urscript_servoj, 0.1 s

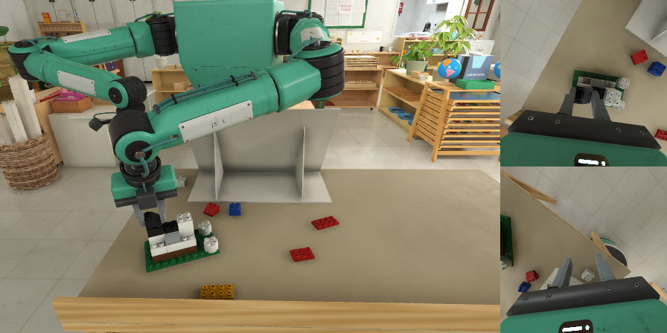R joints 80 43 -98 122 -104 81 110, 450 -150 848, 0 0 -100, -49 -87 0, 46. L joints 83 12 -98 64 104 -79 -96, 654 4 843, -22 -16 -96, -57 82 0, 31. Torso joints 611. Base. Camera 1082 336 1211, -86 -23 -45, -25 97 -1
servoj([1.4031, 0.7480, -1.7142, 2.1306, -1.8109, 1.4197, 1.9205]) # right
rq_move(149) # right
servoj([1.4500, 0.2075, -1.7158, 1.1124, 1.8191, -1.3824, -1.6755]) # left
rq_move(184) # left
set_torso([0.611])
set_base([0.000, 0.000, 0.0000])

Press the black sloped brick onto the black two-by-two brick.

servoj([1.4048, 0.7472, -1.7123, 2.1237, -1.8046, 1.4203, 1.9138]) # right
servoj([1.4280, 0.1998, -1.7244, 1.0962, 1.8095, -1.3661, -1.6844]) # left
rq_move(215) # left
set_torso([0.609])
set_base([0.000, 0.000, -0.0004])
